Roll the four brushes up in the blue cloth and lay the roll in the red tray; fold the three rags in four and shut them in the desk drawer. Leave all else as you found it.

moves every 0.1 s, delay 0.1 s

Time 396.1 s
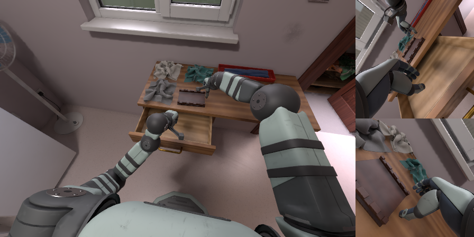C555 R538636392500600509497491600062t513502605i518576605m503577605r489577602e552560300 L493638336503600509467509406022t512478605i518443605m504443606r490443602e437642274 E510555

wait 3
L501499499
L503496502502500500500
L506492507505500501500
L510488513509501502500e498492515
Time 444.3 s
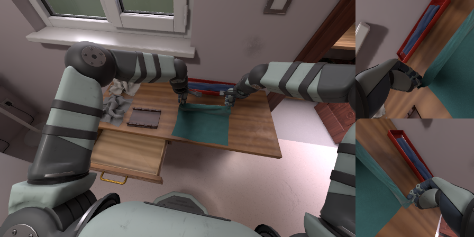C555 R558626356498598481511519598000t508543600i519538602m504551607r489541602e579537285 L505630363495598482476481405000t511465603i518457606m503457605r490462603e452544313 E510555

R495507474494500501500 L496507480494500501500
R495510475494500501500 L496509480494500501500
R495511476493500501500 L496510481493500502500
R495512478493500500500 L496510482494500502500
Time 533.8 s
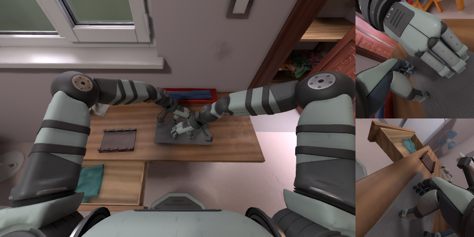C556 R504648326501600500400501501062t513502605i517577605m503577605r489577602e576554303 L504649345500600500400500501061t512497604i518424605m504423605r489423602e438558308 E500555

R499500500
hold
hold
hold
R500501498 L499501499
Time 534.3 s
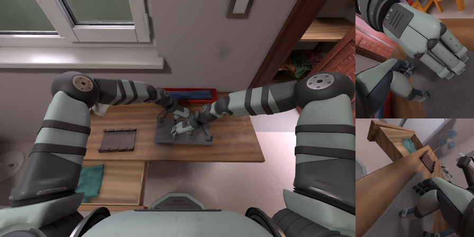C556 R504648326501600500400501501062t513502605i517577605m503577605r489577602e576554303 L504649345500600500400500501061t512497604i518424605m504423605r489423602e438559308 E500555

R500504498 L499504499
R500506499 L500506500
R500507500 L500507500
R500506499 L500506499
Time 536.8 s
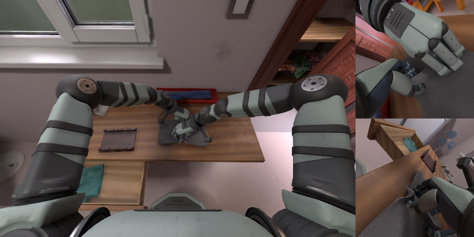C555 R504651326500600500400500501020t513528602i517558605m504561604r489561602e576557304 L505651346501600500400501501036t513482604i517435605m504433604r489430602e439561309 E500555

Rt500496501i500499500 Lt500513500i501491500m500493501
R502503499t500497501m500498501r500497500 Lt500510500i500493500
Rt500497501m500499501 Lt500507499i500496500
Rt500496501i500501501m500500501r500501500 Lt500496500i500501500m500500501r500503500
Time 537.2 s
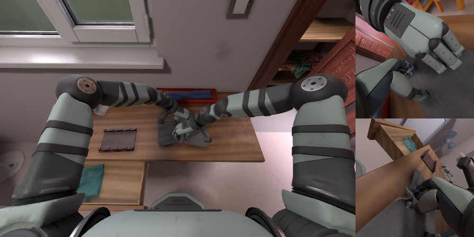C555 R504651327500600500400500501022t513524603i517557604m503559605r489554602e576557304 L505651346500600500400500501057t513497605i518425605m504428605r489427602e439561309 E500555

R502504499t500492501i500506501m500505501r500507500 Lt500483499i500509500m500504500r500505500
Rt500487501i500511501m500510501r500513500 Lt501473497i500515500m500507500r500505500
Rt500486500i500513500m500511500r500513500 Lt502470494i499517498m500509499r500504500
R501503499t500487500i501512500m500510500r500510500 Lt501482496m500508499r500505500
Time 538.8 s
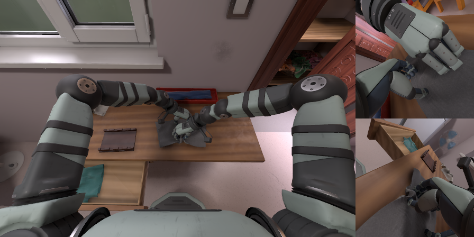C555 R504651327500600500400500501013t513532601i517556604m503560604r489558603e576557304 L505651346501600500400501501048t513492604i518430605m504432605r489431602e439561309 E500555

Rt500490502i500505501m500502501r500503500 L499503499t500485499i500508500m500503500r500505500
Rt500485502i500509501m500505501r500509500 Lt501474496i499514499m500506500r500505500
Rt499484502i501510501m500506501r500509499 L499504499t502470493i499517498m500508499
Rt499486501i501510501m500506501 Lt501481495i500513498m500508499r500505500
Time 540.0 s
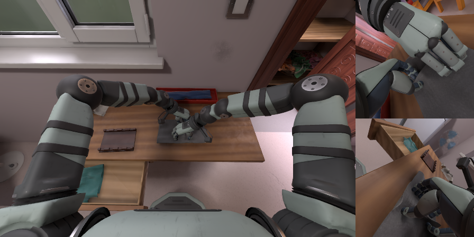C555 R504651327500600500400500501045t512510604i518568605m503566605r489566602e576557304 L505652346501600500400501501015t513472603i517446605m504442604r489447603e439561309 E500555

Rt502530492i499483497m500491498r500496500 Lt499513501i500491501m500494501r500490500
Ri499485497m500491499r500495500 Lt500512501i500491501m500494501
R501503499t501508498i500491499m500493500r500493500 L499504498t500510501i500492501m500495501
Rt500497502i500497500r500492500 Lt500508500i500493500m500495501
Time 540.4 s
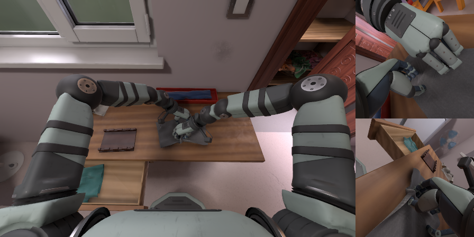C555 R504651326500600500400500501007t514536599i517554603m503557603r489560602e576557304 L505651346500600500400500501032t513483604i517439605m504438605r489436603e439561309 E500555

R501503499t500494503i500499501 Lt499506500i501494500
Rt500494503m500498501r500495500 Lt499505500i501495500m499497501
R502504499t500495502i500501501
R502504499t500496502i500502501m500500501r500499500 Lt499497500i500502500m500501500r500502500
Rt500493501i500506501m500503501r500504500 Lt500489499i500505500m500502500r500504500
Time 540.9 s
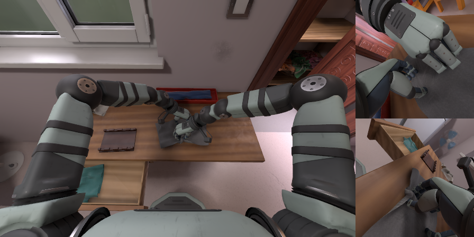C555 R504651327500600500400500501011t513530602i517552604m503555604r489552603e576557304 L505651346500600500400500501040t513488604i518434605m503436605r489436603e439561309 E500555

Rt500489501i501509501m500506501r500509500 Lt501479496i499511498m500505499
R502504499t499488501i501510501m500507501r500509500 L498504499t502471492i499516497m500508499r500503500
Rt499489501i501510501m500507501r500507500 Lt502479493i500514497m500508498r500504500
R501503499t499491501i500509501m500507501 Lt501494499i500507499m500505500r500506500
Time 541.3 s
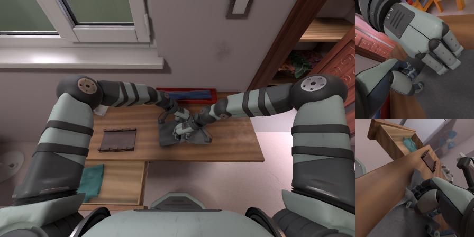C555 R504651327500600500400500501020t513524603i517555604m503557604r489558603e575557304 L505652346500600500400500501021t513474602i517441604m503439604r489439603e439561309 E500555

Rt500492501 L498503499t499504503i500501501r500506500
Ri500506501m500505501 Lt499505503i500500501m500502501r500505499
L498504499t499506502i500499501m500502501r500504499
Lt499505502r500504500
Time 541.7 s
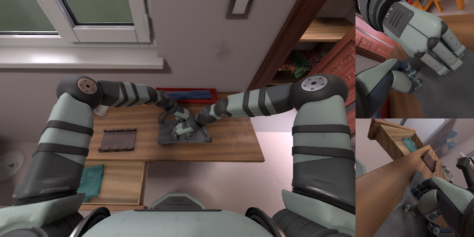C555 R504651327500600500400500501035t512515604i518563605m504563605r489563603e576557304 L505652346500600500400500501007t514466602i517449604m503445604r489446602e439561309 E500555

R500503499t500503501i500498501m500498501r500498499 Li500498501r500502500
Rt501507499i500497499m500499500r500496499 Lt499507501i500495501m500498501r500497500
Rt502518496i500491498m500496499r500496500 Lt499511501i500492501m500495501r500492500
Rt503528491i500485496m500492498r500496500 Lt500511501i500491501m500495501r500491500
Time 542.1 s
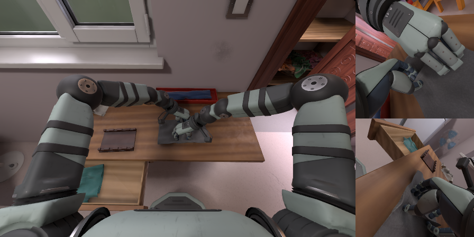C555 R504651327500600500400500501034t512516605i518562605m504563605r489561602e575557304 L505652346501600500400501501011t513470603i517448604m503445604r489449602e439561309 E500555

Rt502524491i500486496m500492498 Lt500510502i501492502m500495502
Rt501512496i500491498m500494499r500496500 Lt500509502i501492502m500495502
R501502499t500500501i500496500m500498501r500496500 L499504498
R501503499t500496503i500499501r500495500 L499504498t499507501i500493501m500495501
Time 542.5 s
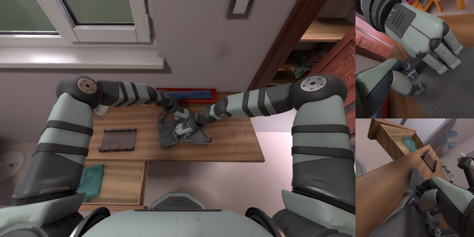C555 R504651326501600500400501501002t513538599i518551603m504555603r489556602e576557304 L505651346501600500400501501025t513479604i518443605m503442605r489440602e439561309 E500555

Rt500495503i500500501r500496500 L498504498
Rt500495502m500500501r500496500
Rt500496502i500502501r500498500 Lt499499500i501500500m500499500r500502500
Rt500493502i500504501m500502501r500502500 L499504499t500488498i500506499m500503500r500505500
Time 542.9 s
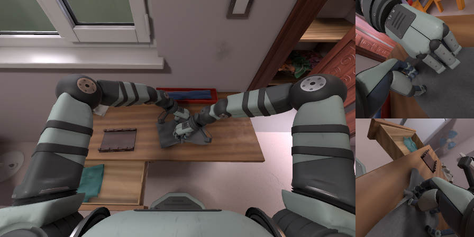C555 R504651327500600500400500501006t513533602i518550603m504554604r489552602e576557305 L505651346500600500400500501032t513483605i517439606m503438605r489440602e439561309 E500555

R502504499t500490502i500507501m500504501r500506500 Lt501478494i500512497m500506499
Rt500489502i500508502r500507500 Lt502472489i499516495m500509497
Rt500489502i500508502m500504502 Lt501482493i499511497m500507498r500503500
R501503499t500489502i500507502m500504502 Lt500496499i500504500m500503500r500503500
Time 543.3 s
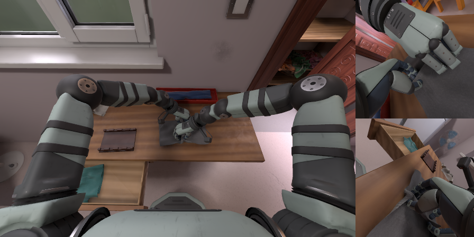C555 R504651327500600500400500501014t513528603i518553604m504555604r489556602e575557304 L505652346500600500400500501006t514465600i517449603m503443604r489444602e439561309 E500555

Rt500490502i500508502 L498503499t500501501i500501500m500501501r500503500
Rt500492501m500504501 Lt500502501i500501500r500504500
Ri500506501 L498504499t500503502i500500501
R501503499 Lt499504502i500499501m500499501
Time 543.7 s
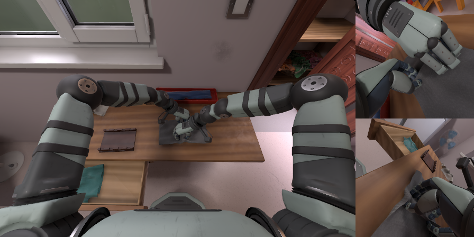C555 R504651327500600500400500501025t512520605i518557606m504558605r489558602e575556304 L505652346500600500400500501006t514466601i517449603m503446603r489448602e439561309 E500555

Rt500502500i500499500m500501500r500497500 Lt499504501
Rt501513497i500493498m500497499r500494500 Lt499505501i500497501m500498501r500497500
Rt502523493i500487496m500494498 Lt499508502i501495502r500495500
Rt503528490i500484495m500492498 Lt499508502i501494502m500497502r500494500
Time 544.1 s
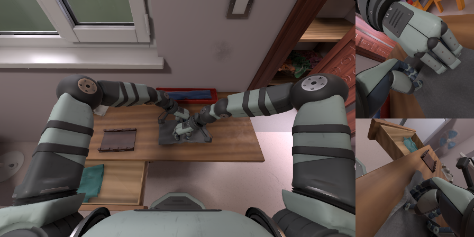C555 R504651327500600500400500501024t512521604i517557605m504558605r489556602e575556304 L505652346500600500400500501009t513470603i517450604m503446604r489449602e439561309 E500555

Lt500503501i500497501r500499500
R501502499i499491497m500496499r500497500 Lt500504501i500497501m500500501
R501503499t502512495m500496499r500496500 L499504499i500496501m500501501r500501500
Rt501509497i499492498m500497500 Lt499504501
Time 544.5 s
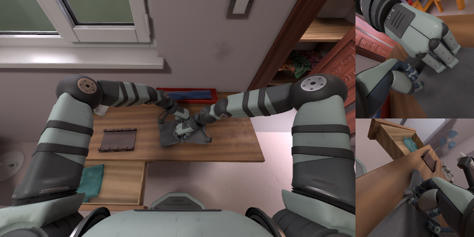C555 R504651326500600500400500501001t513537600i518549603m504552603r489552602e575557304 L505652346500600500400500501013t513473604i517449605m503446604r489446602e439561309 E500555

Rt501505499i500494499m500498500r501497500 L498504499t499504501i500496501m500500501
Rt501501500i500496499m500499500 Lt499504501i500496501
Rt501504499i500495499m500498500r500497499 Lt500501500i500499500r500503500
Rt501503499r500497499 Lt500490497i500505498m500503499r500506500
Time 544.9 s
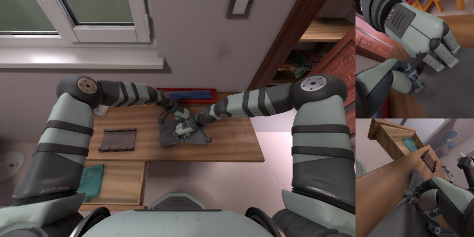C555 R504651327500600500400500501001t513536601i517548604m503551604r489550603e575557305 L505651346500600500400500501015t513474604i517447605m503447605r489446602e439561309 E500555

Ri500496499 Lt502480493i500511497m500506498
Rt501502500 Lt502475489i500513495m500507497
Rt501509497i500493498m500498499 Li499511496
R501503499t502517492i499488495m500495498 Li499512496m500505499r500502500
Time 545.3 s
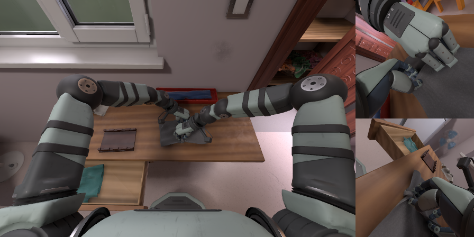C555 R504651327500600500400500501001t513535602i517548604m503550604r489548603e575557304 L505652346500600500400500501003t514466602i518451604m503450604r489451602e439561309 E500555

Rt503518491 L498504498
Rt503518491i499487495m500495498r500498500 Lt503481491i500513495r500502500
Rt503518491 L498504499t503480491i499514495m501506498r500503500
Rt503519491m501494498
Ri501486495r500498499 Lt502479490
Li500515494
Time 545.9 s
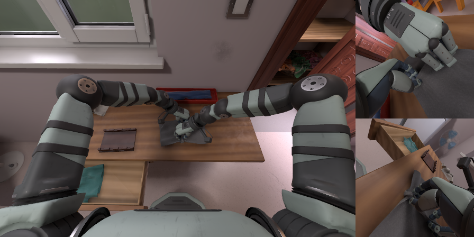C555 R504651327500600500400500501000t512535602i516548604m504549604r489547603e575557305 L505652346500600500400500501001t513465603i517451605m504452604r489454603e439561309 E500555

Rt503520490m500494497r500497499 Lm500506497r500502500
Ri498486494m500493497 L499504499
hold
hold
R501497498 L498497498
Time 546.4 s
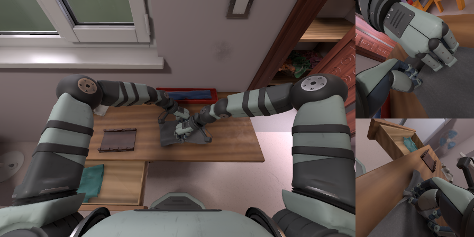C555 R504651327500600500400500501000t514535602i520547605m504549604r489546602e575557304 L505652346500600500400500501001t514465603i519452605m504452604r489455603e439561309 E500555

R501491497 L498491497t502478489
R500485498 L499485498500500501500
R500483497t502521490 L499483498m500507498
R500483498r501498500 L499483498
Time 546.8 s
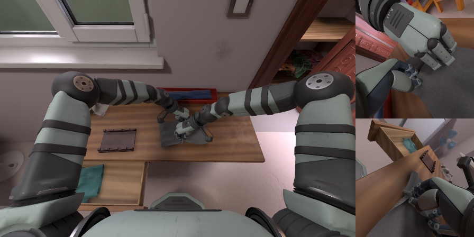C556 R504648326501600500400501501000t514535602i520547605m504549604r489545602e576554302 L504648345499600500400499501001t514465603i519451605m504452604r489455603e438558307 E500555

R499484498i497485494 L499483498
R499483498m500493497 L499484499i498516494m500507497
R500485498t502521489r500498499 L500485499r501502499
R500491498t502522489r500497499 L500491498500500501500t502477489
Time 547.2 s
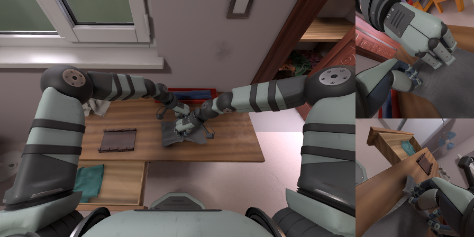C555 R504642325501600500400501501000t514535602i520547605m504549604r489545603e577549301 L504642345499600500400499501001t514465603i519451605m504453605r489456603e437553306 E500555

R500496499i496485493m500493497 Li498516493
L499500499m501507497
Ri497484493m500492497 Li498517493
Lt502476488r500502500
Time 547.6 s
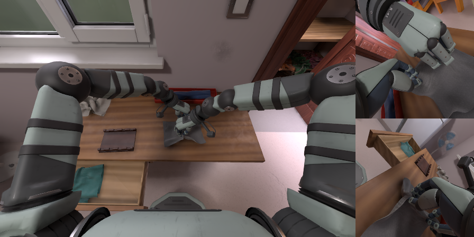C555 R504638325501600500400501501000t514535603i519547605m504548604r489544603e578547300 L504639345498600500400498501000t514465603i518451605m503453605r490456603e437551306 E500555

hold
Lm500508496
Rt503523488r500497499
hold
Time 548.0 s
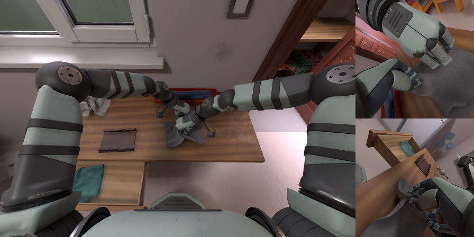C555 R504638325501600500400501501000t512535603i523543604m503548605r489544603e578547300 L504639345498600500400498501000t513465603i514451605m504453605r490458603e437551306 E500555

R500499498 L500498500
R499491498 L500490500
R499481499 L500481499
R500475499 L500475499500500499500
R500474498 L500474499
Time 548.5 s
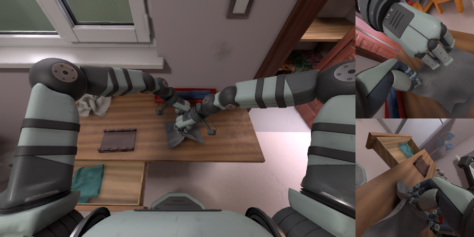C556 R504635325501600500400501501000t511535603i523543604m503548605r489544603e578545299 L504636345498600500400498501000t513465603i514451605m504453605r490458603e437549305 E500555

R499475499 L500474499
R499476499 L500475500
R500476499500499500500 L500475500
R500475499e503491493 L500474500
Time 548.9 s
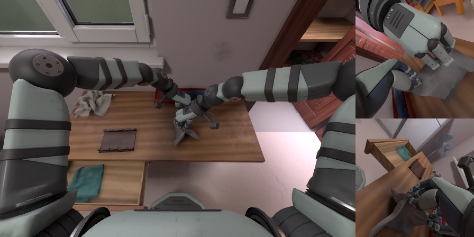C555 R504624325501600500400501501000t511535603i523543604m503548605r489544603e579539295 L504625345499600499400499501000t513465603i514451605m504453605r490458603e436543302 E500555

R499475499e503492494 L500474499
R499476499e502491493 L500475499501499499500
R499476499e501491493 L500475499
R499477499 L500476499
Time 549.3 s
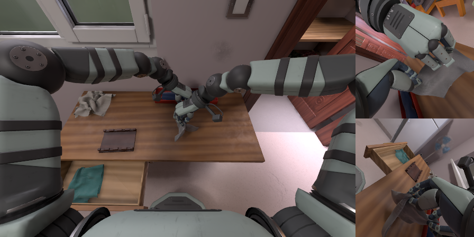C555 R504613325500600500400500500000t511535603i523543604m503548605r489544603e581535292 L504614345500600500400500501000t513465603i514451605m504453605r490458603e435538300 E500555

R500484499 L500484499
R500494499 L500493500
hold
hold
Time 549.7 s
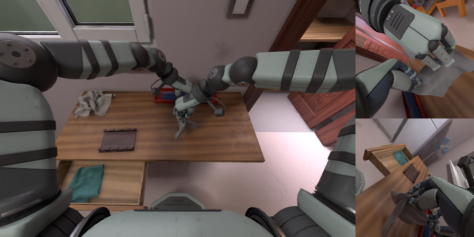C555 R504608326500600500400500500000t511535603i523543604m503548605r489544603e581532289 L504608345500600500400500501000t513465603i514451605m504453605r490458603e434535298 E500555

hold
hold
hold
hold
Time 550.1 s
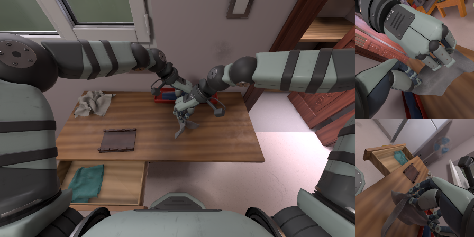C555 R504608326500600500400500500000t511535603i523543604m503548605r489544603e581532289 L504608345500600500400500501000t513465603i514451605m504453605r490458603e434535298 E500555

hold
hold
hold
hold
